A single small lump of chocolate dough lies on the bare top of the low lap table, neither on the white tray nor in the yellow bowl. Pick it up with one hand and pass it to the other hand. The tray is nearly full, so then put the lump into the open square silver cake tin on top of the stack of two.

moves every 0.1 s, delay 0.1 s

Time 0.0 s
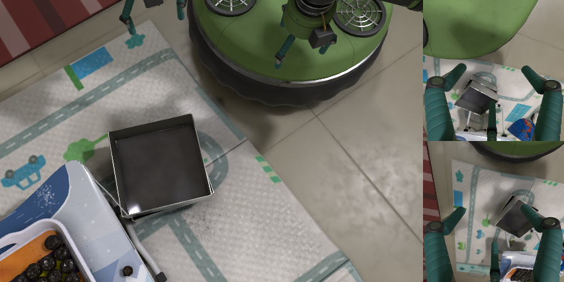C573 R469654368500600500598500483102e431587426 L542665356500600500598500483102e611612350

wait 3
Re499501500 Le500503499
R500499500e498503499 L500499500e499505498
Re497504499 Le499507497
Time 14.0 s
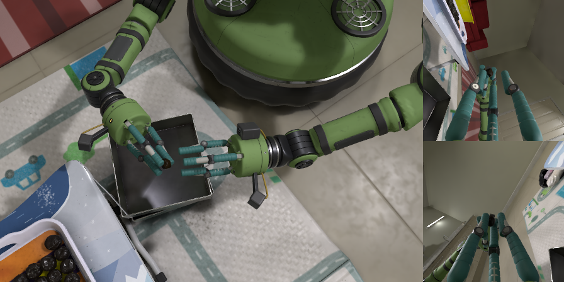C573 R475663293562479424444555438019e464685401 L487661293404478483525406476033e600644327

L483496497
L488497498
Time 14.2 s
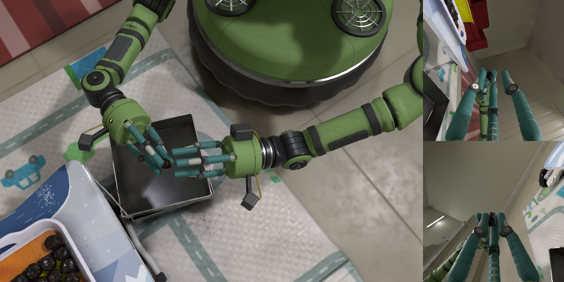C573 R475663293562479424444555438019e464685401 L483660292404478483525406476033e597643328

hold
hold
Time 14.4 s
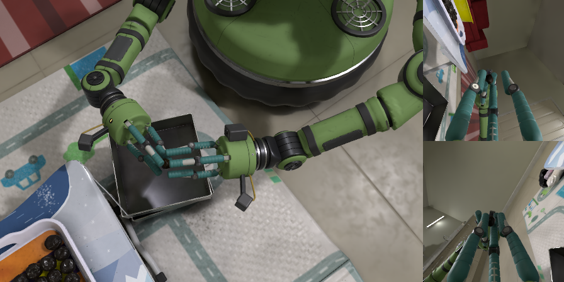C573 R475663293562479424444555438019e464685401 L481660292404478483525406477033e594643328

hold
hold
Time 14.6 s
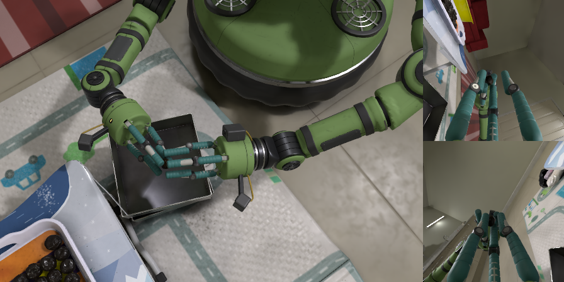C573 R475663293562479425444555438019e464685401 L480659292404478483525406477033e594643328

L499501499
hold
hold
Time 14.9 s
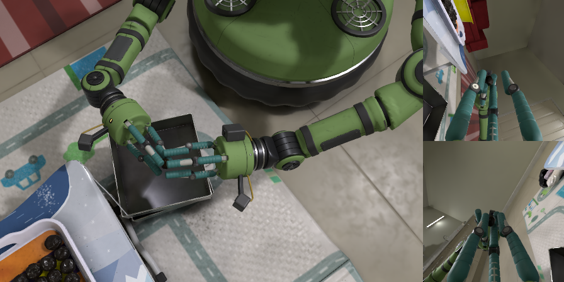C573 R475663293562479425444555438019e464685401 L480659292404478483525406477033e594643328

hold
hold
L500500500500500500487
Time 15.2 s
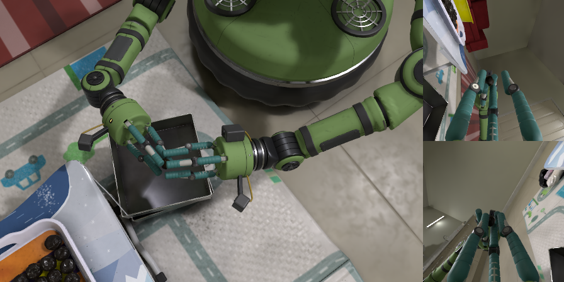C573 R475663293562479425444555438019e464685401 L480660292404478483525406477033e593643328

hold
hold
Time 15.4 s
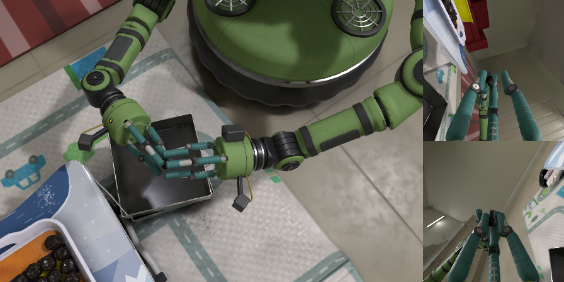C573 R475663293562479424444555438019e464685401 L480660292404478483525406477024e593643328

hold
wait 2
R500500500500500500510
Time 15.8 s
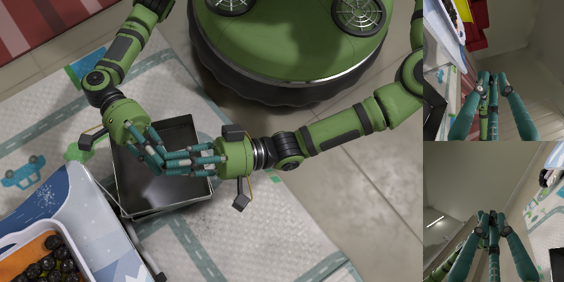C573 R475663293562479424444555438019e464685401 L480660292404478483525406476020e593643328

hold
hold
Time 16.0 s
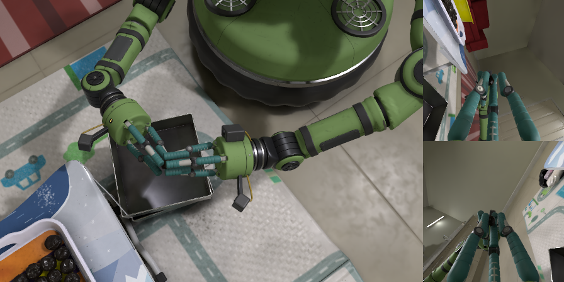C573 R475663293562479424444555438025e464685401 L480660292404478483525406476020e593643328

hold
R497501504
R491503511
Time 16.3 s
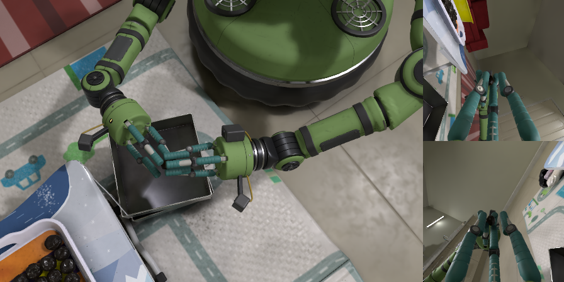C573 R475663293562479424444555438030e464685401 L480660292404478483525406477020e593643328

R481505521
R471507531
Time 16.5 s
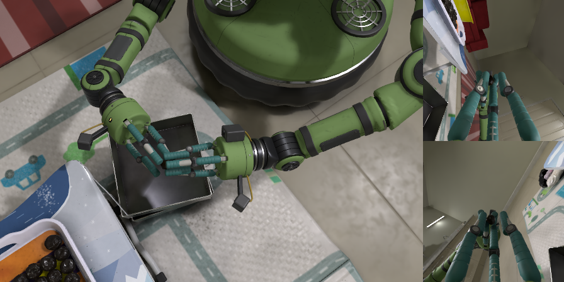C573 R474663294562479424444555438030e464685402 L480660292404478483525406477020e593643328

R462508537 L499503501500500497500
R456507539 L498508504500500493500
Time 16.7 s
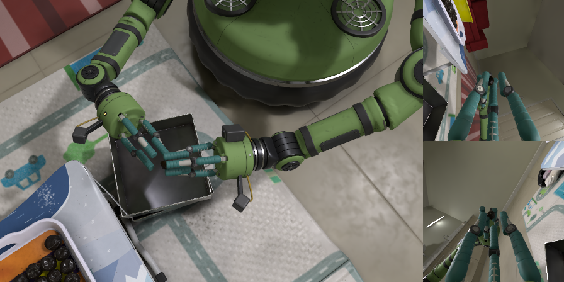C573 R470664298562479424443555439030e462685405 L480660292404478483525406477020e593643328

R457505535 L497515508500500487500
R462502529 L495522513500500481500
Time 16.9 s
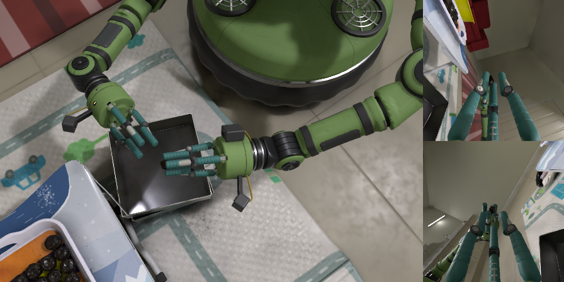C573 R464665304562479424444555439030e460685409 L480660292403481483523406477020e594643328

R472500520 L495527516500501477500
R483500511 L494530518500501475500
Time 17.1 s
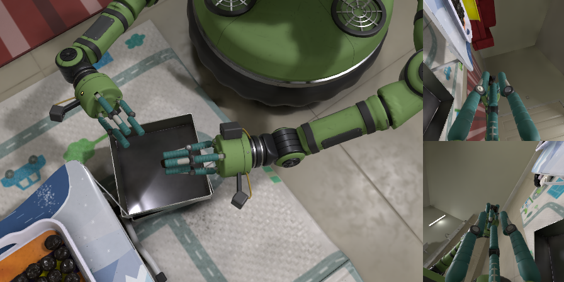C573 R457666310562479424444555439029e458684412 L479663294402489483515404476020e595642327

L495532517500501474500
L494532519500502473500
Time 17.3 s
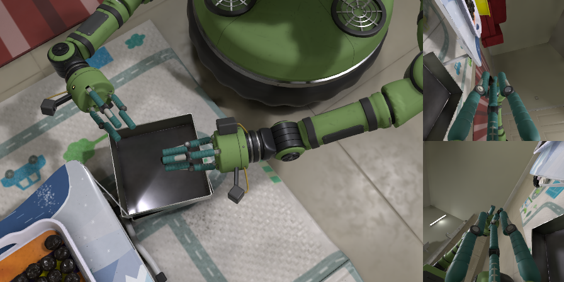C573 R453666312562479424444555439029e456683413 L478668296401502483502403477020e596640327

L495532520500502473500
L496531520500502473500
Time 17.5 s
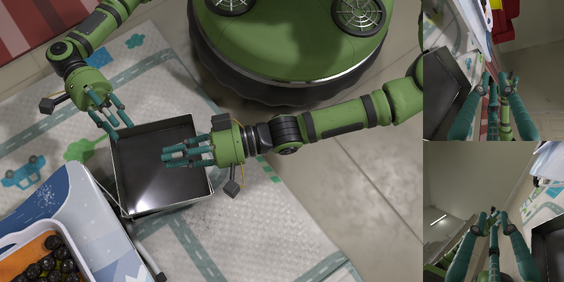C573 R453666312562479424444555438029e456683413 L478673299403516483488404477020e596640327

L497531518499501473500
L498530515499500473500
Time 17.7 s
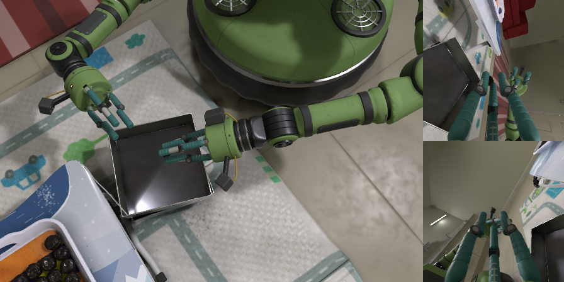C573 R453666312562479424444555438029e456683413 L476678303406530485473406477020e596645328

L497530516499500473500
L497529516500500473500
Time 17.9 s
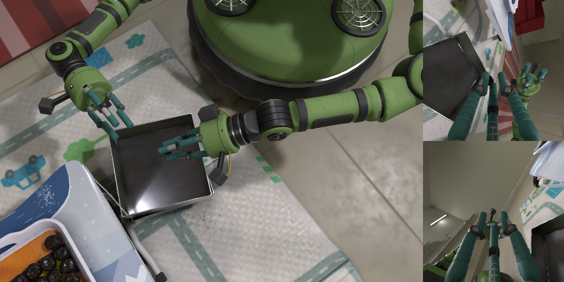C573 R453666312562479424444555438029e456683413 L476683305411544485460411478020e594647329

L497528516500501473500
L497527517500501473500
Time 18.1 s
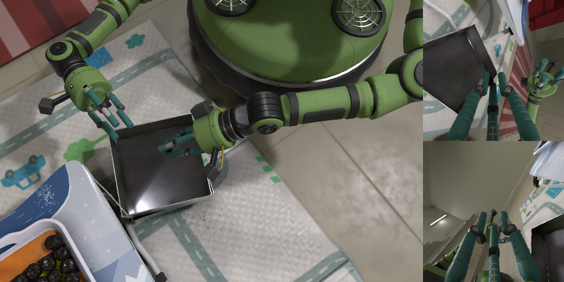C573 R453666312562479424444555438029e456683413 L476687308418556485447418478020e590645329

L497527516499501473500
L497525516499501474500
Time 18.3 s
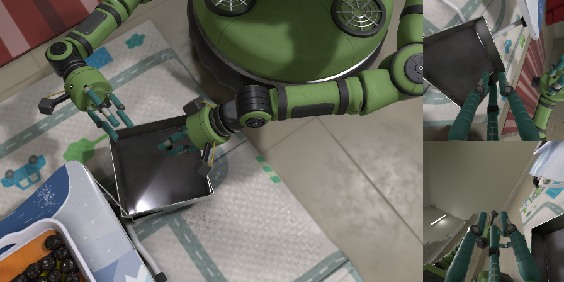C573 R453666312562479424444555438029e456683413 L475692310427567486436426478020e585643330

L497522515499501476500
L498518513500501479500
